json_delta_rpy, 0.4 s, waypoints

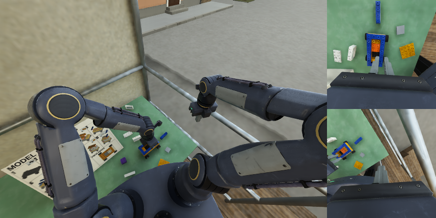R 291 -304 305, 0 0 -100, -10 -99 0, 0. L 323 -39 118, 0 0 -100, -93 -37 0, 14. Base. Camera 43 -27 805, 58 -21 -79, -34 -94 0

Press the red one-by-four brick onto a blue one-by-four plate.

{"right": {"position": {"x": 0.5, "y": -0.1, "z": -0.2}}, "left": {"position": {"x": 0.2, "y": -0.6, "z": 3.6}, "rotation": {"roll": 0.1, "pitch": 0.1, "yaw": 0.0}}, "base": {"forward": 0.0, "left": 0.1, "turn_left": 0.0}}
